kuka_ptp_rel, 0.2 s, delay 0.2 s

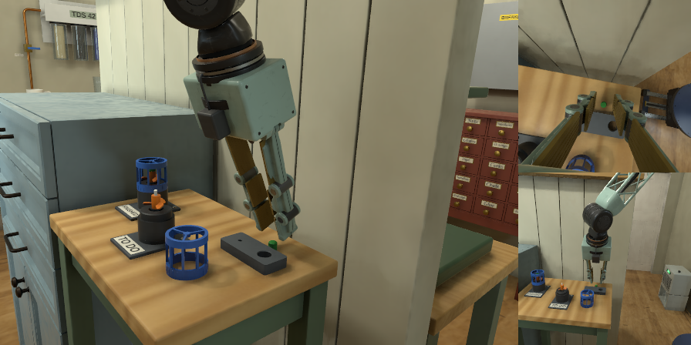R joints -17 49 92 -29 49 125, 852 125 54, 2 -37 -93, -100 -5 0, 36. Torso joints 166. Camera 434 516 276, 74 -63 -25, -64 -77 4

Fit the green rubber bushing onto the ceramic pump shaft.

PTP_REL {A1 0.00, A2 0.77, A3 0.25, A4 -0.45, A5 -0.85, A6 0.72}
GRIP(24.3)
